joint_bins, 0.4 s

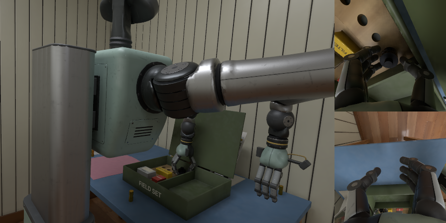R joints 120 68 -124 125 -78 5 -35, 414 -349 962, 1 1 -100, -100 0 -1, 43, tips 0 -31 145, 23 30 146, 0 30 147, -23 30 147. L joints 96 19 -119 91 -65 6 -59, 527 118 847, -3 5 -100, 76 -64 -5, 49, tips 0 31 144, 23 -30 146, 0 -36 147, -23 -26 145. Torso joints 749. Base. Camera -299 -571 1266, 70 70 -11, 71 -70 7

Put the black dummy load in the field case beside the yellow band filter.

128 128 128 128 128 128 128 88 128 128 128 128 128 128 128 128 128 128 128 128 129 128 129 129 127 129 128 112 128 129 128 128 131 129 128 131 128 128 132 128 128 128 128 128
